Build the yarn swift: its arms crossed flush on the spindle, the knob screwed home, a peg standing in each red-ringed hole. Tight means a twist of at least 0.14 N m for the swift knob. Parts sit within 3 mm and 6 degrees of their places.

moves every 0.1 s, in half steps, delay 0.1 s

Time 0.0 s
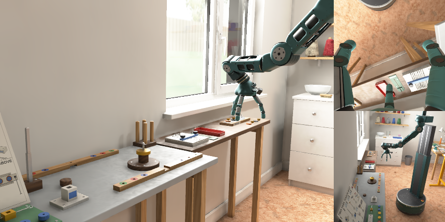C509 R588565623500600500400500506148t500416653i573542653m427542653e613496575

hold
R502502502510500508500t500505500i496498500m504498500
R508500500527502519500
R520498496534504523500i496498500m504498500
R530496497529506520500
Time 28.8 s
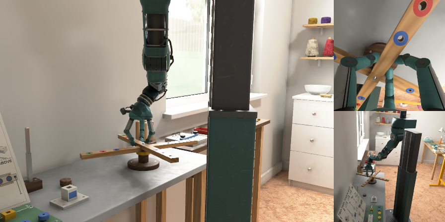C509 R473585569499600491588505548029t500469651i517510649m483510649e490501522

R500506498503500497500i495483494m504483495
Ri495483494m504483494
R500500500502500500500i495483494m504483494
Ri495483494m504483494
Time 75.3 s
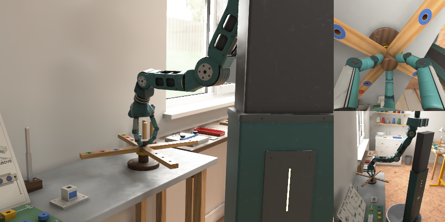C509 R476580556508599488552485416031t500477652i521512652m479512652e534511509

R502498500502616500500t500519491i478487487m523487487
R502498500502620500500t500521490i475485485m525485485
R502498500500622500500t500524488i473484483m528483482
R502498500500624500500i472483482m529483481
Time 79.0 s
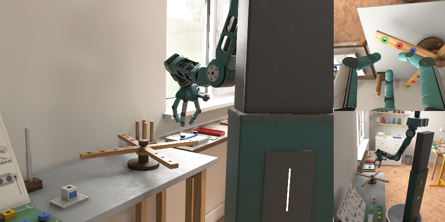C509 R518565582492599509408496461043t500470653i526515652m474515653e544513515

R545500527488466484500
R526500515492482492500
hold
hold
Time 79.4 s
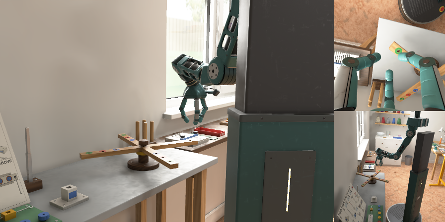C509 R527565587500600500419500442043t500470653i526515652m474515653e545511519

R500500498500500500500
hold
R500500500
B504500498
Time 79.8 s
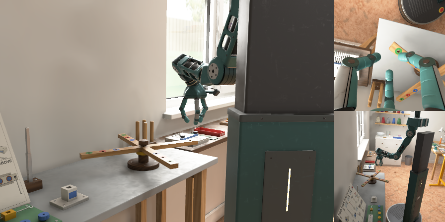C509 R527565587500600500419500441043t500470653i526515652m474515653e545511519

B515500492
B531500484
B545499476
B554499472
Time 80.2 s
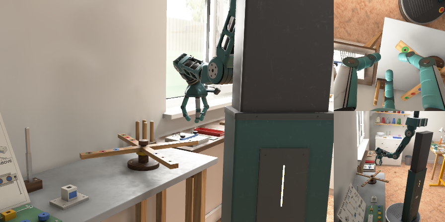C509 R530564595500600501417501444043t500470653i526515652m474515653e545511526

R503506512 B556498471
B551499474
B540499480
R497494488 B525499488
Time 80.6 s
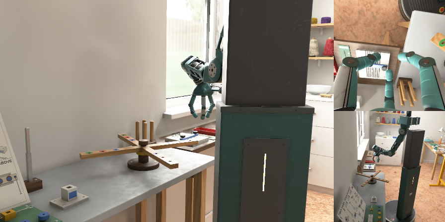C509 R539565622500600499413500450043t500470653i526515652m474515653e549511550

R497494488 B510500495
hold
hold
hold
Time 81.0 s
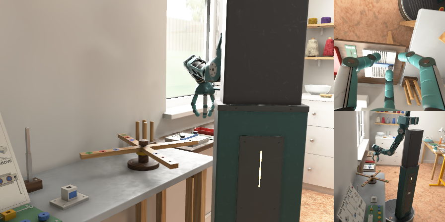C509 R541565626500600500412500452043t500470653i526515652m474515653e551511557

hold
hold
hold
hold
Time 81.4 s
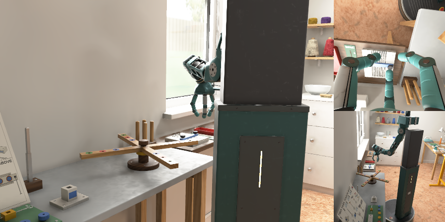C509 R541565626500600500413500452043t500470653i526515652m474515653e550511556

hold
R500502498
R500512500e500512500
R500530502e500530500
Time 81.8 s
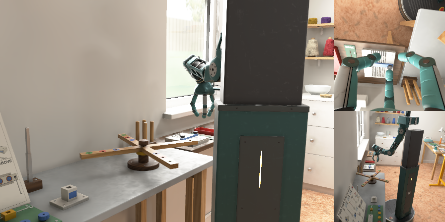C509 R541565625500600500412500452043t500470653i526515652m474515653e550511556

R500544502e500542500
R500552500e500544500
R500550500e500542500
R500546500e500542500
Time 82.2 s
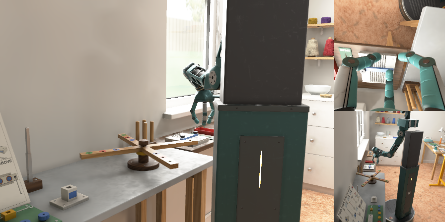C509 R541575626500600500413500452043t500470653i526515652m474515653e550519556

R500538500e500542500
R500526500e500542500
hold
R500502500
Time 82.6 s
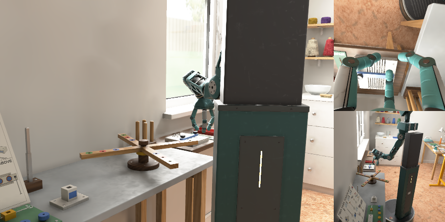C509 R541582626500600500412500452043t500470653i526515652m474515653e551528556

hold
hold
hold
R486488501500498500500t500504500i497498500m504498500
R468470503502494502500t500505500m505497500
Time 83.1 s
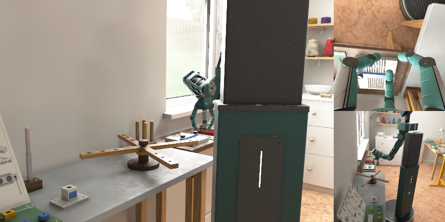C509 R541582626500600500412500452043t500470653i526515652m474515653e550528556

R440446507506488501500t500505500i496498501
R414432509509482502500t500501500i499500500m501499499
R388438513509476504500t500506498i493496498m507496497
R374456514509474504500t500501500i498499500m501500500
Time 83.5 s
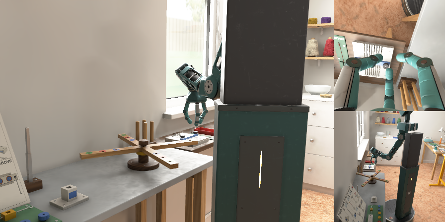C509 R532574627500600503416501446034t500475653i523513653m478512653e546527558

R370478515510474506500
R370492515512474506500t500498501
R376500514510474506500
R386502511510476508500
